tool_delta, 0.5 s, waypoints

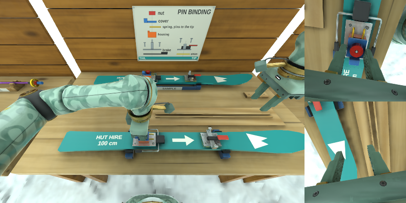R 388 311 271, 0 100 0, 1 0 100, 46. L -33 399 196, 0 100 0, -8 0 -100, 33. Base. Head 0 49. Camera 507, 0 75 66, 100 0 0

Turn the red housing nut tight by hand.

R500500500 L500500496501500405500 B500500500
